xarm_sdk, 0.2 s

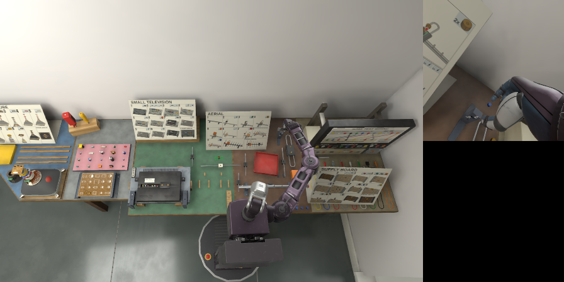R 659 -345 918, -1 1 -100, 99 -17 -1, 20, tips 13 17 104, 13 62 105, 5 36 63, -8 34 56, -18 33 50. Base. Camera -167 190 2472, 43 -3 -90, -4 -100 1
arm.set_servo_cartesian([659.0, -344.8, 918.4, -179.5, -0.3, 80.2])
arm.set_gripper_position(209)
arm.move_thumb(12.6, 16.6, 104.3)
arm.move_index(12.9, 61.7, 105.2)
arm.move_middle(5.4, 36.3, 62.7)
arm.move_ring(-8.3, 33.5, 55.6)
arm.move_little(-17.9, 32.9, 50.2)
base.move(0.0, 0.0, 0.0)

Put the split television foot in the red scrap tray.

arm.set_servo_cartesian([661.4, -344.2, 911.7, -179.8, -0.2, 80.2])
arm.set_gripper_position(206)
arm.move_thumb(12.7, 16.6, 104.3)
arm.move_index(12.8, 61.9, 105.0)
arm.move_middle(5.3, 36.7, 62.5)
arm.move_ring(-8.4, 33.6, 55.9)
arm.move_little(-18.1, 32.4, 49.8)
base.move(0.0, -0.1, 0.0)
